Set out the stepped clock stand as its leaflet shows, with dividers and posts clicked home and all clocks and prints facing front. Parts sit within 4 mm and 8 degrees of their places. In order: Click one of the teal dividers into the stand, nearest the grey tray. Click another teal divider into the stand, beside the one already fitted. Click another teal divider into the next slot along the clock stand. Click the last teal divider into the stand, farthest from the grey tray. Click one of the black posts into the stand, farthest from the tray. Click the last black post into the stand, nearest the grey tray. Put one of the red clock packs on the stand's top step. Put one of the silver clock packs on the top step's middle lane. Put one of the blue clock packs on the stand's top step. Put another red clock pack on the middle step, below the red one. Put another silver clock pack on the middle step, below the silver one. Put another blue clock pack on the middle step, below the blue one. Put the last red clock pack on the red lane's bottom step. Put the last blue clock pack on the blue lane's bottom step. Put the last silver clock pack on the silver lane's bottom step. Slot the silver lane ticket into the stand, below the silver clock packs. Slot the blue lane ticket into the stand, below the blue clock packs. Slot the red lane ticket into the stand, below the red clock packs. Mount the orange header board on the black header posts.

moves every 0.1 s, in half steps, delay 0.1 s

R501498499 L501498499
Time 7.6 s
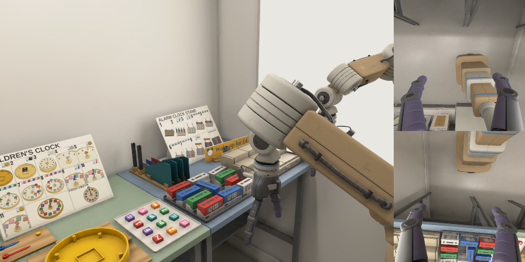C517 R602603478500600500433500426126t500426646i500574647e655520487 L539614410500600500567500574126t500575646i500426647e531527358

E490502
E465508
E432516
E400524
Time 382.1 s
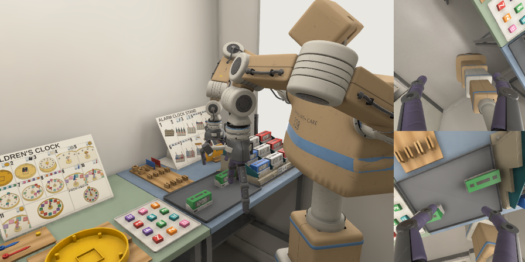C517 R510623543501600500590500544088t500447646i500552647e528514577 L526593415500600500480500598126t500575646i500426647e562515375

B497460578
B497461577
B497463573
B497466567
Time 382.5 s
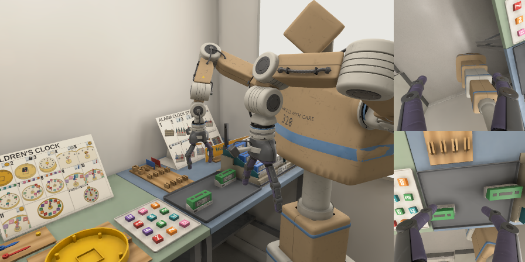C517 R495623535501600500577500563088t500447646i500552647e505514572 L540593415500600500458500591126t500575646i500426647e584515384

B498468564
B498470558
B498473553
B498477546
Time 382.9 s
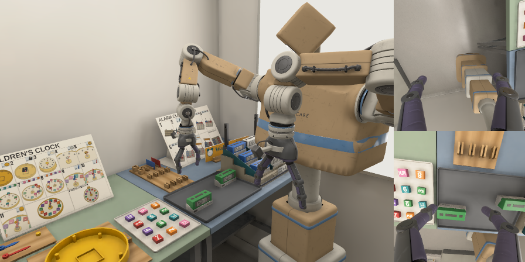C517 R485623528501600500565500576088t500447646i500552647e491514567 L550593417500600500443500582126t500575646i500426647e596515392

R504496499 B498480540
B498483533
B498487526
B499491519
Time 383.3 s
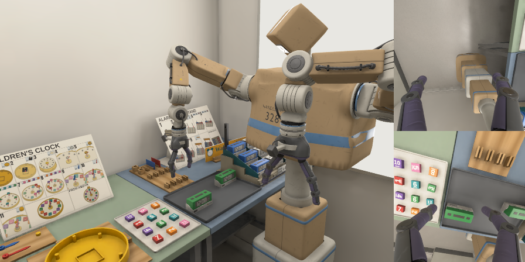C517 R479623521501600500556500583088t500447646i500552647e480514561 L557593419500600500434500575126t500575646i500426647e606515400

B500494511
hold
hold
hold
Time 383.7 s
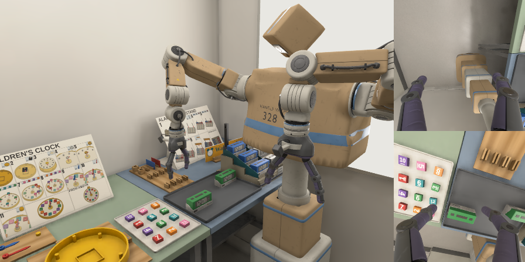C517 R477623519501600500552500585088t500447646i500552647e476514559 L559593420501600500431500572126t500575646i500426647e608515403

R502496504500498500500
R489498522500492500500e495510522
R476500545500482502500e494514544
R460502567500472502500
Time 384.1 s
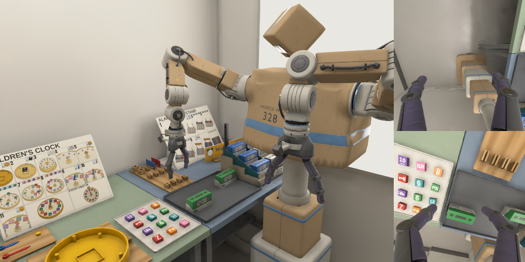C517 R475623522501600500548500587088t500447646i500552647e476516565 L559593420500600500431500572126t500575646i500426647e608515403

R451502582500466502500
R447502592502464502500
R449502592502462502500
R451502592502462502500
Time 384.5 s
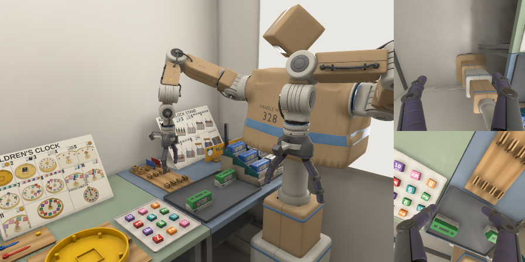C517 R465624537500600500528500596088t500447646i500552647e477517578 L559593420500600500431500572126t500575646i500426647e608515403

R453502596502460502500
R458500600502460502500
R464500597500460504500
R466502599500458504500
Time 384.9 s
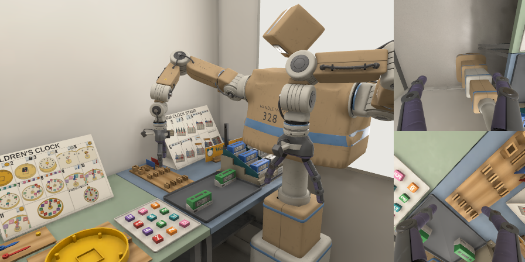C517 R453625561499600500496500600088t500447646i500552647e482522597 L559593420500600500431500572126t500575646i500426647e608516403

R466502599502458502500
R462500597502460502500
R460500598502460504500
R460502600502458504500
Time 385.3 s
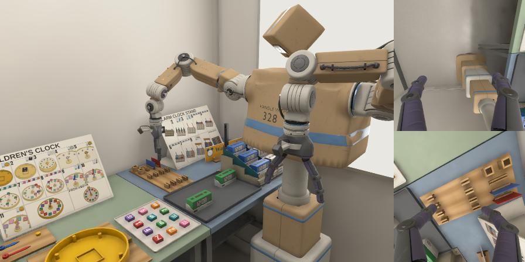C517 R445627582499600498466501594088t500447646i500552647e486523604 L559593420500600500431500572126t500575646i500426647e608516403

R460502598500458502500
R457506596500456502500e483504479
R459512590500456504500e471506461
R470530563502470504500e469524465
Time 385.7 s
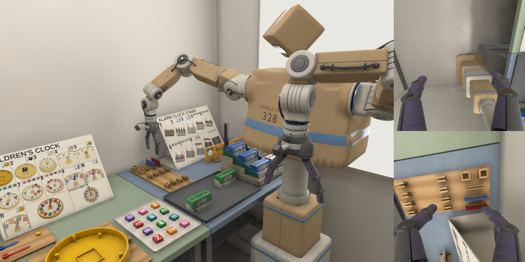C517 R436628600498600497441501581088t500447646i500552647e485524602 L559593420500600500431500572126t500575646i500426647e608515403

R485548537e473544479
R495550514500498502500e479544485
R502538502e488532490
R506518498e494518498
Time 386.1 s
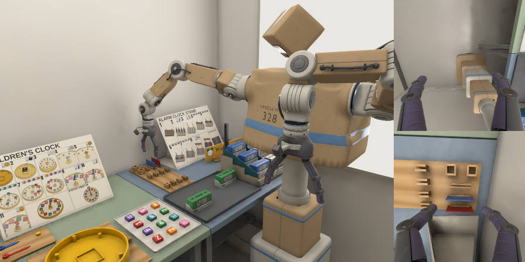C517 R431638610498600498430500572088t500447646i500552647e479532597 L559593420500600500431500572126t500575646i500426647e609516403

R504504498e498506496
Re498502494
R504496500
hold
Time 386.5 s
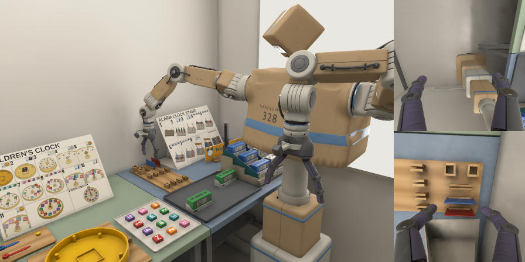C517 R431640610498600498431500572088t500447646i500552647e478532596 L559593420500600500431500572126t500575646i500426647e609516403

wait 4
R504496498
R504496496
hold
hold
